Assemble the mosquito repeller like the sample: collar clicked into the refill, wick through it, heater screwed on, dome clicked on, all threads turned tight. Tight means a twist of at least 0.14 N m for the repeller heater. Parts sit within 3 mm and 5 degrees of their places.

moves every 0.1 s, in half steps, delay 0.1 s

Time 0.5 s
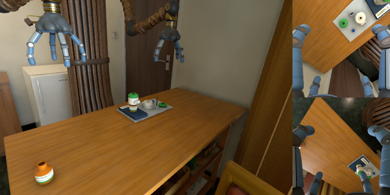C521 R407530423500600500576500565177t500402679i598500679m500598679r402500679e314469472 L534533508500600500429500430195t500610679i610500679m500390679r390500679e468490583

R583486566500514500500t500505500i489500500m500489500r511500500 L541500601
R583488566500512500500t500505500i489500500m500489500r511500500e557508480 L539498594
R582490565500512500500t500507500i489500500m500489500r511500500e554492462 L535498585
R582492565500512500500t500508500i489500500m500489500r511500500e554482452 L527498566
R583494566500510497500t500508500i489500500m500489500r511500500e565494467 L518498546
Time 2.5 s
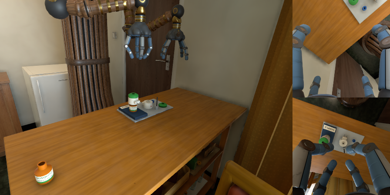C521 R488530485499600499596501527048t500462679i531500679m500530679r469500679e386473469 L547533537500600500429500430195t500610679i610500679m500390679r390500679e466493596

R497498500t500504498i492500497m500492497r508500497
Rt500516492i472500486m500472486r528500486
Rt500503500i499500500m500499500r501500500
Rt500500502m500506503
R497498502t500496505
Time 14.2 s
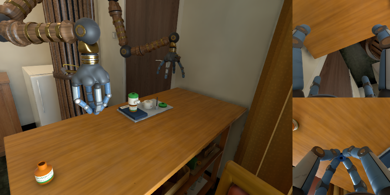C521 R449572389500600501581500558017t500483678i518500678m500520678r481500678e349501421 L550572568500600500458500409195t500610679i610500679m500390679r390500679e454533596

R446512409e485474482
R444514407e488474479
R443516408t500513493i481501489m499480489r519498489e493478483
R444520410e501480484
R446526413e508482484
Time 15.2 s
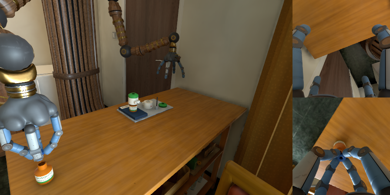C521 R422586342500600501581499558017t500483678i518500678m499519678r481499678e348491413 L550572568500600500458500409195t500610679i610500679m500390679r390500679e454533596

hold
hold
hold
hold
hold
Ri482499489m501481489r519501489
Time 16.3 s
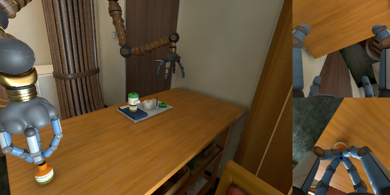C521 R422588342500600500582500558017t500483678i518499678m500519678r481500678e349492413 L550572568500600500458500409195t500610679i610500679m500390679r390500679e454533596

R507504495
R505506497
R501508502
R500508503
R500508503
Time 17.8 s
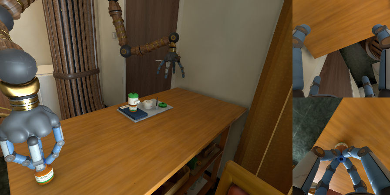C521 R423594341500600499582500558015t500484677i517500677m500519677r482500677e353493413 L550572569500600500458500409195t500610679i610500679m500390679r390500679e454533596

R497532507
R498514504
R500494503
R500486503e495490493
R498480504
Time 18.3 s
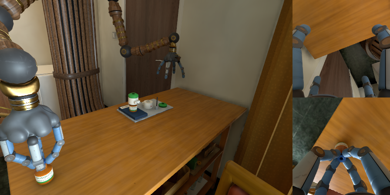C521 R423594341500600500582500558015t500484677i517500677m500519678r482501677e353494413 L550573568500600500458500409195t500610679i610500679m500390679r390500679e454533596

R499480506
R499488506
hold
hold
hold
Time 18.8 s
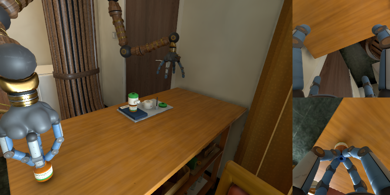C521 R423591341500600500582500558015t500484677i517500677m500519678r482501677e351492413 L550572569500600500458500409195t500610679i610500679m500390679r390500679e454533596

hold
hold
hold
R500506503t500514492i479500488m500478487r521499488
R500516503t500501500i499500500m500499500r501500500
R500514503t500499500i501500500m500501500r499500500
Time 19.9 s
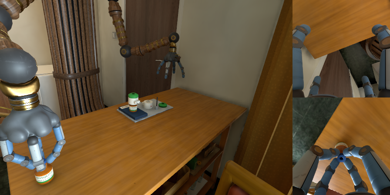C521 R423594341500600500581500558022t500481677i520500677m500522678r479501677e352493413 L550573568500600500458500409195t500610679i610500679m500390679r390500679e454533596

R509452516
R521456534t500498501i501500501r499500501
R539464558t500497501i502500501e492502503
R554470580t500497501i503500501m500501500r498499501e499508506
R562476588t500498501m500501501
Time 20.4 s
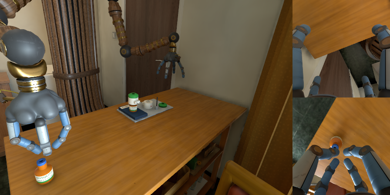C521 R428583348500600499582500558024t500479678i521500678m500522678r478501678e348492413 L550572568500600500458500409195t500610679i610500679m500390679r390500679e454533596

R564482592t500498501
R563486593r499500501
R562488591
R562490591e531516505
R563492593e535514505
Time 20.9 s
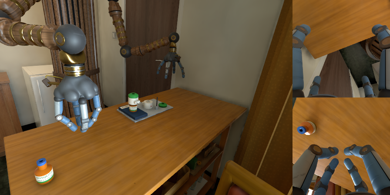C521 R443579370500600499582500558028t500476679i523500678m500524679r476500679e351498417 L550572568500600500458500409195t500610679i610500679m500390679r390500679e454533596

R563490590
R563492593
R563494593
R562496591
R562496591
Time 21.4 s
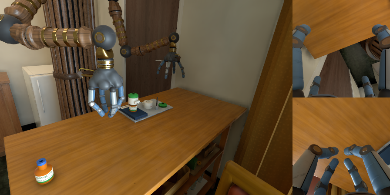C521 R463577397500600500582500558028t500476679i523500678m500524679r476500679e361503420 L550573568500600500458500409195t500610679i610500679m500390679r390500679e454533596

R562496591e557514509
R564496592e562512508
R563496590e565512513
R563498593e568512516
R563498593
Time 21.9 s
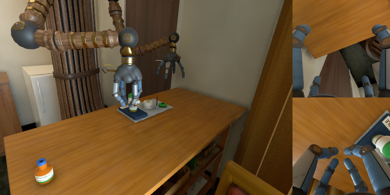C521 R481576421500600500582500558028t500476679i523500678m500524679r476500679e377507423 L550572568500600500458500409195t500610679i610500679m500390679r390500679e454533596

R562500591
R562500591
R562502591
R563502593
R563504590e577496526
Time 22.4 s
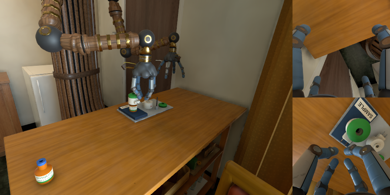C521 R499577446499600500582501558028t500476679i523500678m500524679r476500679e396510430 L550573568500600500458500409195t500610679i610500679m500390679r390500679e454533596

R562506588e577492526
R556508583e572494530
R550510575
R535512554
R520512532
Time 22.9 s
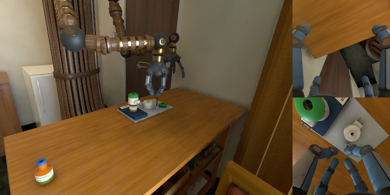C521 R515579469499600500582501558028t500476679i523500678m500524679r476500679e416509438 L550573569500600500458500409195t500610679i610500679m500390679r390500679e454534596

R506506513
R500500503
hold
hold
hold
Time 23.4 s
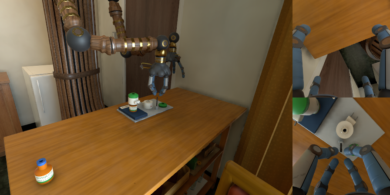C521 R518581474500600500582500558028t500476679i523500678m500524679r476500679e419509440 L550573569500600500458500409195t500610679i610500679m500390679r390500679e454534596

hold
R497500500
hold
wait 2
R497510500
R496522501
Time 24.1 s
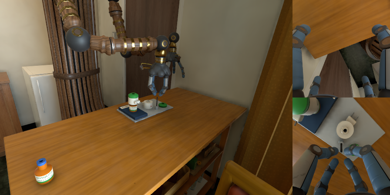C521 R518581473500600500582500558028t500476679i523500678m500524679r476500679e419509440 L550573569500600500458500409195t500610679i610500679m500390679r390500679e454534596

R497528502
R497526502
R497520502
R498512501
hold
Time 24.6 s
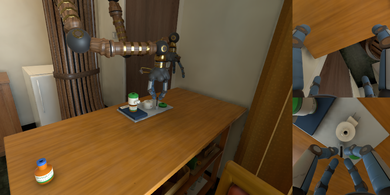C521 R518588473500600500582500558028t500476679i523500678m500524679r476500679e418511442 L550573569500600500458500409195t500610679i610500679m500390679r390500679e454534596

R497500500
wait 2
Rt500503500i498500501m500497500r503500500
Rt500506500i496500501m500495500r506500500
hold
Rt500506500i494500500m500494500r506500500
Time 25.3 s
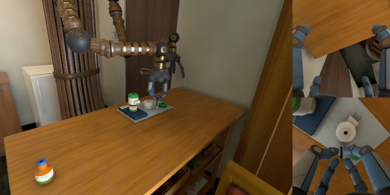C521 R518589473500600500582500558023t500479679i522500679m500522679r478500679e418511442 L550573569500600500458500409195t500610679i610500679m500390679r390500679e454534596

Rt500506500i494500500m500494500r506500500
Rt500506500i494500500m500494500r506500500
Rt500506499i493500499m500494499r506500499
Rt500506499i493500499m500494499r507500499
Rt500506499i493500499m500494499r506500499
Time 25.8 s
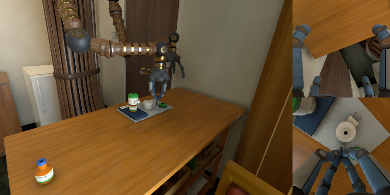C521 R518589473500600500582500558008t500487679i515500680m500515679r486500680e418511442 L550573569500600500458500409195t500610679i610500679m500390679r390500679e454534596

Rt500500499i496500499m500499499r506500499
Rt500503498i494500497m500494497r505500497
Rt500509494i486500491m500486491r513500491
Rt500514491i479500486m500479487r520500486
Rt500515491i478500485m500478486r521500486
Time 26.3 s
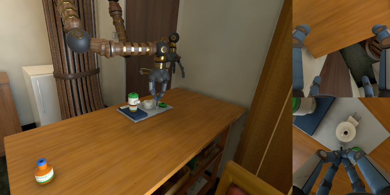C521 R518589473500600500582500558003t500490679i511500680m500512679r489500679e418511442 L550573569500600500458500409195t500610679i610500679m500390679r390500679e454534596

R498496501t500514492i479501486
R497478502
R497460500
R493452493e503484483
R486454483e496486476
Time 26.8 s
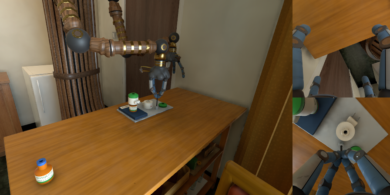C521 R518584473500600500582500558001t500491678i510500679m500511679r490500679e418511441 L550573569500600500458500409195t500610679i610500679m500390679r390500679e454534596

R470458460e475492471
R452464436e453498467
R443470423e440498464
R438476419e437498466
R437480417e437496469
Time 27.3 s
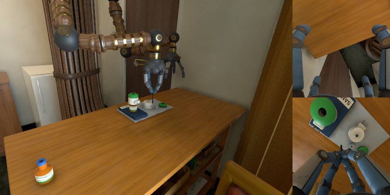C521 R509574460501600500582499558001t500491678i510500679m500511679r490500679e407510433 L550573569500600500458500409195t500610679i610500679m500390679r390500679e454533596

R439484416e438492470
R439486416e440492471
R439486416e440490474
R438486419e441488475
R440486418
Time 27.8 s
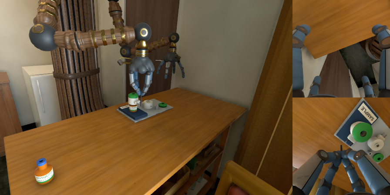C521 R492570437501600500581499558001t500491678i510500679m500511679r490500679e388509425 L550573569500600500458500409195t500610679i610500679m500390679r390500679e454533596

R439488416
R437490417
R438490419
R440490418
R440490418e453474479
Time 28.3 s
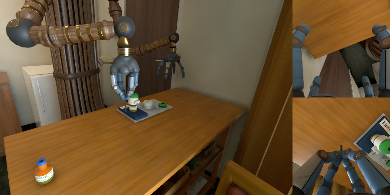C521 R476567416501600500581499558001t500491678i510500679m500511679r490500679e370505421 L550572568500600500458500409195t500610679i610500679m500390679r390500679e454533596

R438492419
R437492417
R440492418
R440492418
R438494419
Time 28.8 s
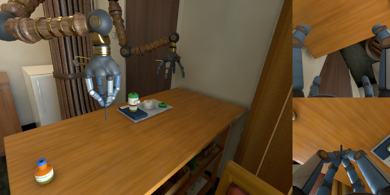C521 R459565392500600500581500558001t500491678i510500679m500511679r490500679e357499417 L550572568500600500458500409195t500610679i610500679m500390679r390500679e454533596

R437494417
R438494419e472472485
R438496419e476470483
R438496419
R438498419
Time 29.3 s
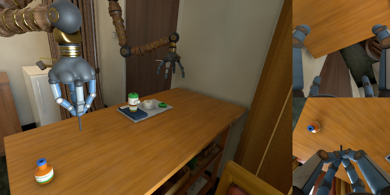C521 R441564367500600500582500558001t500491678i510500679m500511679r490500679e347493414 L550572568500600500458500409195t500610679i610500679m500390679r390500679e454533596

R441500419
R446502426
R450504435
R463508455e502484489
R478510476
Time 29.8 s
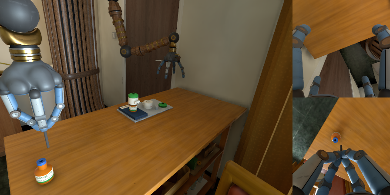C521 R425565345500600501581499558001t500491678i510500679m500511679r490500679e344487411 L550572568500600500458500409195t500610679i610500679m500390679r390500679e454533596

R490504490
hold
hold
hold
hold
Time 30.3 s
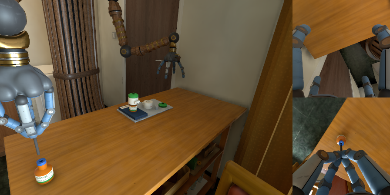C521 R422567341500600500581500558001t500491678i510500679m500511679r490500679e344486410 L550573568500600500458500409195t500610679i610500679m500390679r390500679e454533596

Ri479502486r520498487
R501498504
hold
R499496506
hold
hold
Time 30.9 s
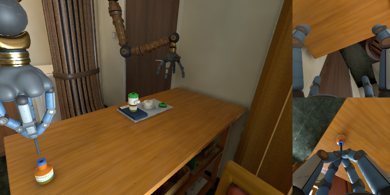C521 R422567341500600500582500558001t500491678i510500679m500511679r490500679e344486410 L550572568500600500458500409195t500610679i610500679m500390679r390500679e454533596

hold
R501514502
R503528500
R501528502
R501522502
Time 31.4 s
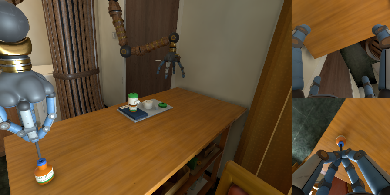C521 R423571341500600500581500558001t500491678i510500679m500511679r490500679e345487411 L550572568500600500458500409195t500610679i610500679m500390679r390500679e454533596

R500526503
R498534504
R500544503
R498552501
R500546503
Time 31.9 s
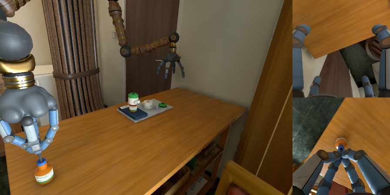C521 R423582341500600500581500558001t500491678i510500679m500511679r490500679e348491412 L550572568500600500458500409195t500610679i610500679m500390679r390500679e454533596

R498532504e513506501
R500516503
R500506503
R500500503
hold
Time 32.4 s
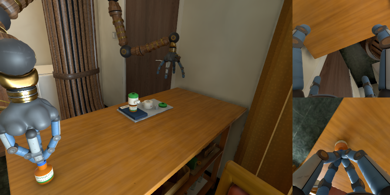C521 R423589341500600500582500558001t500491678i510500679m500511679r490500679e351493413 L550572568500600500458500409195t500610679i610500679m500390679r390500679e454533596

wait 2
R500498503t500507496i489501494m500489494r510500494
R500500503t500501500i499500500m500499500r501500500
R500498503t500499500i501500500m500501500r499500500
R500492503t500498500i502500500m500501500r499500500
R498476504t500498499i502500499m500502499r498500499
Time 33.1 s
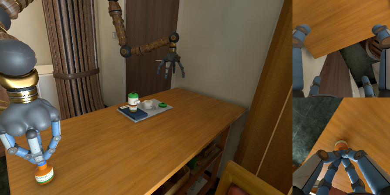C521 R423589341500600500582500558004t500489679i512500680m500513680r488500680e351493413 L550572568500600500458500409195t500610679i610500679m500390679r390500679e454533596

R499458506500504500500t500497499i502500499m500502499r498500499
R509446523500518500500t500491500i509500499m500509499r491500499
R523444543500534500500t500486500i513500500m500514500r486500500
R535450564500544500500t500483500i517500500m500518500r482500500e495516513
R545458581500546500500t500482501i518500501m500519501r481500501e501524519
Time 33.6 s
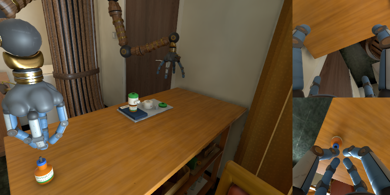C521 R426577347500600499591500543025t500478678i522500678m500523678r479500678e347493414 L550572568500600500458500409195t500610679i610500679m500390679r390500679e454533596

R550468589500544500500t500482501i519500501m500519501r481500501e509532523
R553472593503540500500i515500501r486500501
R554478594503538500500t500493500i509500500
R554480594502538499500m500503500
R552484595502538499500
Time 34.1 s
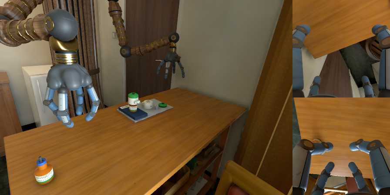C521 R441569371500600499600500504067t500457679i543500679m500544679r457500679e349502422 L550572568500600500458500409195t500610679i610500679m500390679r390500679e454533596

R552486595501538502500e537534528
R554488594501536502500e540532526
R553488593502534499500e543534531
R551492594502536499500e547536535
R551494594501536502500
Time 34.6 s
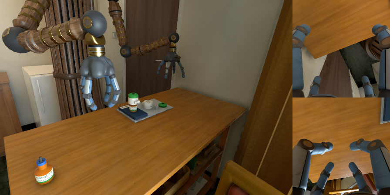C521 R456566396501600500595499469067t500457679i543500679m500544679r457500679e358513431 L550572568500600500458500409195t500610679i610500679m500390679r390500679e454533596

R552494595500534500500e547522521
R554496594500534500500e534498493
R553498593500536500500e532482473
R553500593502536499500e537476466
R551502594502536499500e546484478
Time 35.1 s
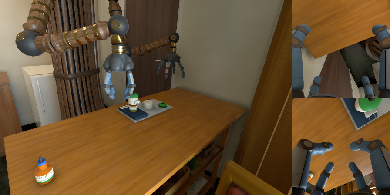C521 R471565421500600499579500438067t500457679i544500679m500544679r457500679e368516434 L550572568500600500458500409195t500610679i610500679m500390679r390500679e454533596

R551504594502536499500e552490488
R552508595502536499500e557506509
R553510593502536499500e561524535
R553514593500536497500e562530550
R550518592500536497500e560528554
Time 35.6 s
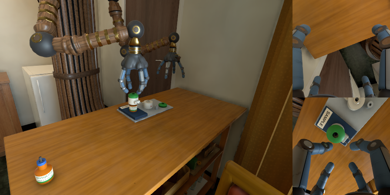C521 R486568447499600500553500415067t500457679i544500679m500544679r457500679e382516434 L550573568500600500458500409195t500610679i610500679m500390679r390500679e454533596

R550522592500538497500e558526555
R550528589499540498500e556522556
R547538584499540498500e552518556
R544548579500540497500e545516554
R535558564500538497500e532516549
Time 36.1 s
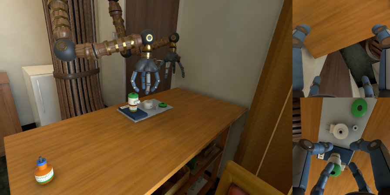C521 R500576471499600500517500402067t500457679i544500679m500544679r457500679e398523450 L550573569500600500458500409195t500610679i610500679m500390679r390500679e454533596

R525564543499534498500e520514542
R512554524500524497500e508510529
R503536508500512497500
R500518500500504497500
hold
